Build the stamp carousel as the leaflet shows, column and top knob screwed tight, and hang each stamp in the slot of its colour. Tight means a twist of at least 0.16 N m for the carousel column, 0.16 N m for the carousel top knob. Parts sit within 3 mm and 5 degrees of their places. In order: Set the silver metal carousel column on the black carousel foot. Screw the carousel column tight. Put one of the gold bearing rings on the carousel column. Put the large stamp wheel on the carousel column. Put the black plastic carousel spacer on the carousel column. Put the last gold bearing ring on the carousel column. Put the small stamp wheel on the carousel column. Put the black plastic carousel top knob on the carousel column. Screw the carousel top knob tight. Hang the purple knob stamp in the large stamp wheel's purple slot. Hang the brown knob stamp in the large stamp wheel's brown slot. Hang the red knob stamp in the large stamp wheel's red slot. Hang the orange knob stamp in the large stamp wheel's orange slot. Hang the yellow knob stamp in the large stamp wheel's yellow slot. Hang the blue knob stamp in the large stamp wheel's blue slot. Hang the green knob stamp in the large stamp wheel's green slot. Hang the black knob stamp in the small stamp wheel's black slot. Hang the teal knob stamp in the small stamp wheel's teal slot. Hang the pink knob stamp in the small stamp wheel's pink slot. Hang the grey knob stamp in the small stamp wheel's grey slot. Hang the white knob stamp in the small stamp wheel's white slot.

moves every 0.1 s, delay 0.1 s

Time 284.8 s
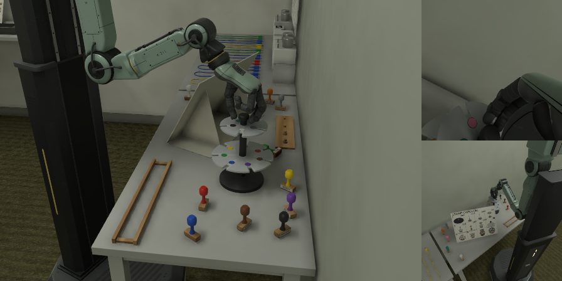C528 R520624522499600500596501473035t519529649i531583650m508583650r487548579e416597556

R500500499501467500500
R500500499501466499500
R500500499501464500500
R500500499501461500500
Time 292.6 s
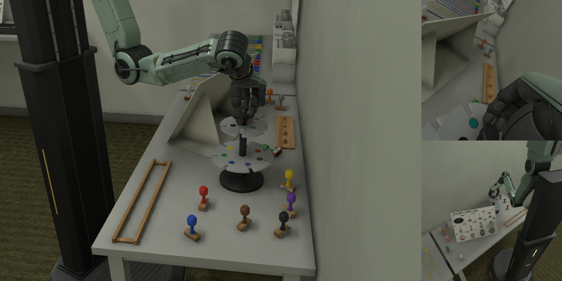C528 R521624521500600501549499587034t519530648i531583650m508583649r487549579e442591538

R499500501t501506500i500494500m500494500
R499500501499501500500t501509500m500491500
Rt500504501i500494500m500496501
Rt500500499i499498500m499500500
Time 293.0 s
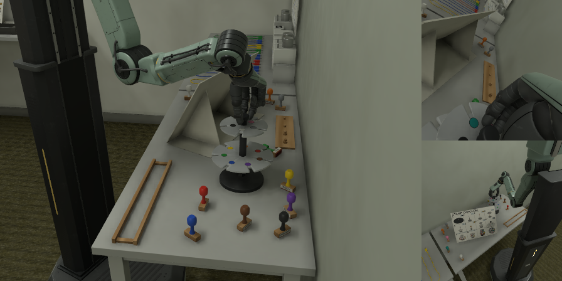C528 R521624522500600500550500587025t520534649i531578650m508578650r487549579e442591538

R500501500500503500500t501505498i499497498m500499498r500500499
R499501500500520500500t501510497i499495498m500496498r500500496
R499500500500538500500t501508499i499496499m500497499
R499500501500544500500r500500496
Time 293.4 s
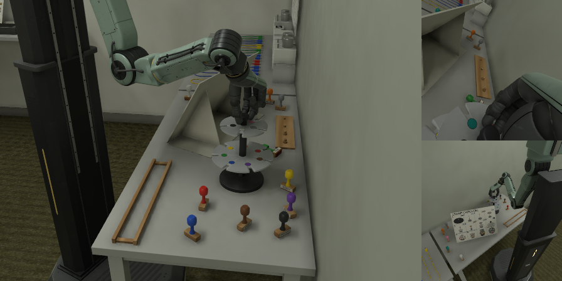C528 R521624522500600500567501574024t519534648i531577650m508578649r487549577e438593540

R499500501499543500500t501508498i499495499m500496499r500500497
R500500501499541499500m500495498r500500497
R500501501499538499500t502509497i499494498r500501497
R500500501499535499500r500501497
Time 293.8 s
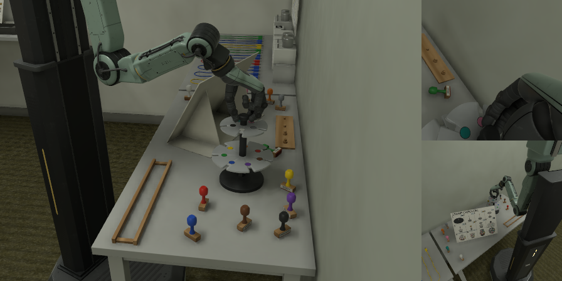C528 R521624522499600500598501519024t518535648i531577650m508578649r487549573e424597551

R500500501500534499500r500501497
R500500501500533500500r500501497
R500500501499532500500
R500500501499531500500
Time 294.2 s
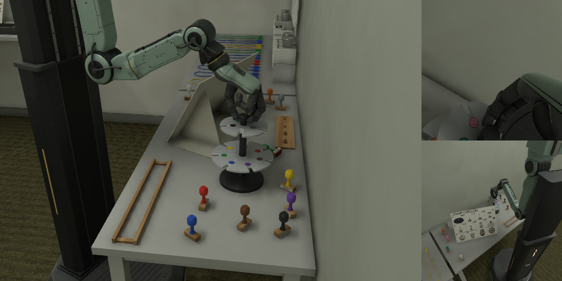C528 R521624522499600500595501469024t519535648i531577650m508578649r487550569e416597556

R500500501499531500500t503509498r499501499
R500500501499531500500
R500500501500532500500
R501500501500535500500
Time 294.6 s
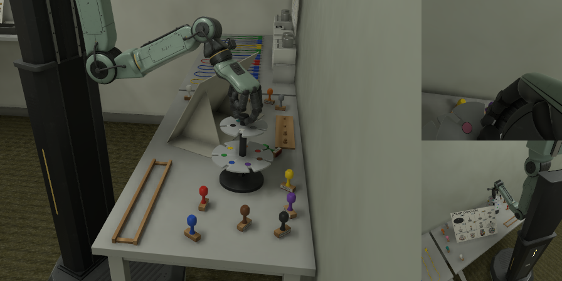C528 R521624522500600500570500429024t519535648i531578650m508578649r486551568e416597557

R501500501500537501500
R501500501500538501500
R501500501500541501500
R501500501500538501500
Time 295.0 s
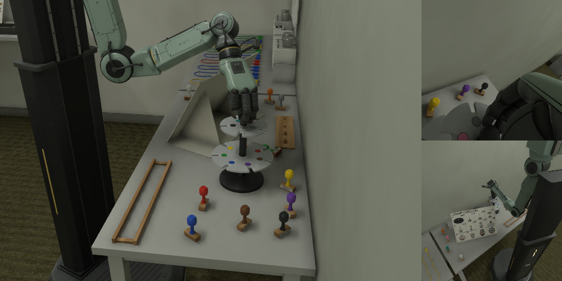C528 R521624522501600500520500402024t520535648i531578650m508578649r486551568e427596557

R501500501499522501500
hold
hold
R500499500501500501500t501508499
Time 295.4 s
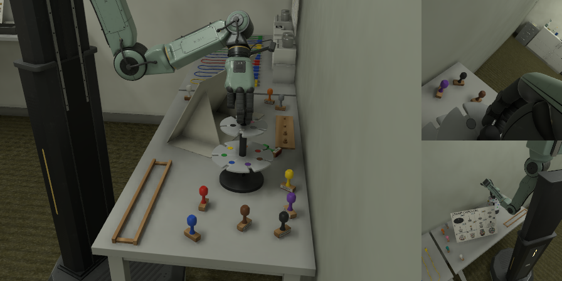C528 R521624522500600499493499400024t519535648i531578650m508578649r486551568e437595557

Rt500504499i500498499m500498499
Rt499500500i500501500m500501500
R500500501t500499500
Ri500501500m500501500
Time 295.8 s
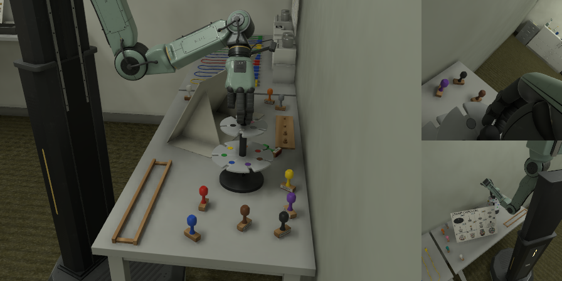C528 R521624522500600500493500400026t519534648i531579650m508579649r486551568e438594557

Rt500499500
Rt500498500i500502500m500502500
Rt500497500m500502500
Rt500498500m500502500
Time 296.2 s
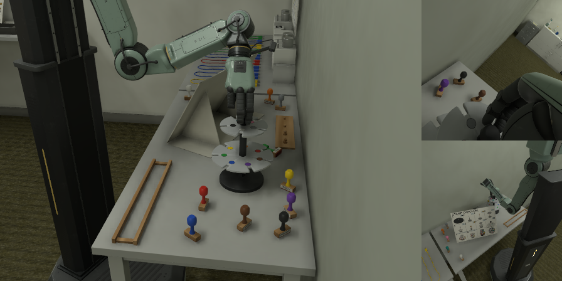C528 R521624522500600500493500400029t519533648i531581650m508581649r486551568e438594557

Ri500502500r500499502
R500500500500499500500t501499500r500498506
R500500500500487500500r500499506
R499500500500469500500t500498500r501499507
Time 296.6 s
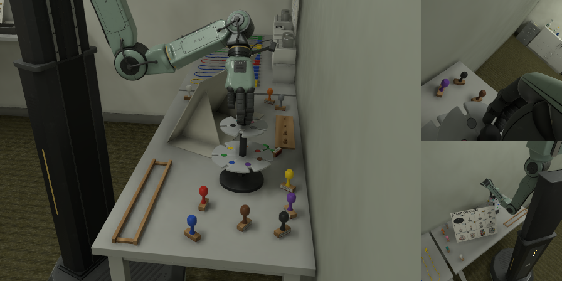C528 R521624522500600500496500400032t519531648i531583650m508583650r486550572e438594557

R498500500500460500500r501499506
R498499499500460499500
R499500499500462499500r500499503
R500500500500464499500
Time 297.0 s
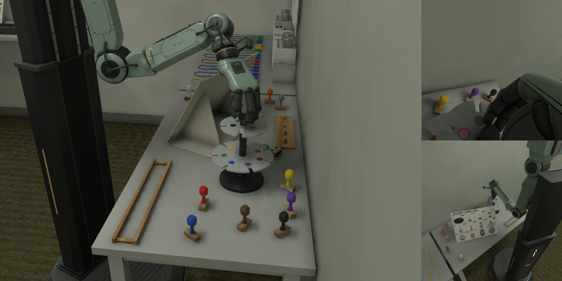C528 R521624522499600500551500414034t519529648i531583650m508583650r487549578e424597557

R500500500500467499500r500500501
R499500499501468499500
R499500499501468499500
R499499499500469499500
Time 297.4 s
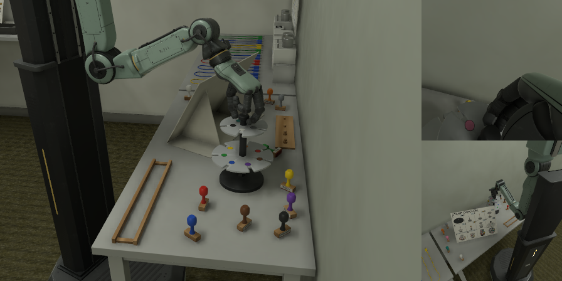C528 R521624522499600500586501450034t519529648i531583650m508583650r487548580e416597557

R500499499500469500500
R500500499500469500500
R500500499501468500500
R500500499501467500500
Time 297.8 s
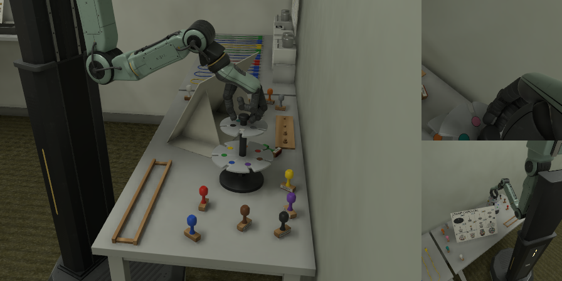C528 R520624522500600499600500495034t519529648i531583650m508583650r487548580e417597555

R500500499501465500500
R500500499501462500500
R501500499500459501500
R501500499500456501500
